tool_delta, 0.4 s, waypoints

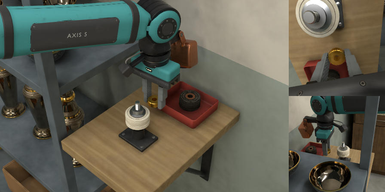R 21 641 756, 0 100 0, -79 0 61, 32. Camera 708, 0 64 77, 100 1 0

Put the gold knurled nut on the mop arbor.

R552495419500500461490
